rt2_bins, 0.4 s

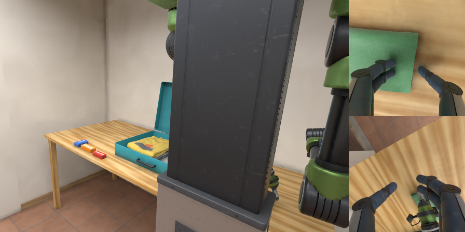R 480 -229 203, 9 0 -100, -94 34 -8, 38, tips 0 -28 145, 12 27 147, -12 27 147. L 486 -47 19, 0 7 -100, 2 -100 -7, 43, tips 0 30 146, 12 -29 146, -12 -30 147. Base. Camera -518 -146 636, 81 54 -23, 57 -82 6

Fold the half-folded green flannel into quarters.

0 128 128 128 128 128 128 179 128 128 128 128 128 128 128 128 128 128 128 126 128 128 128 170 128 128 128 128 129 128 128 129 128 128 128 128
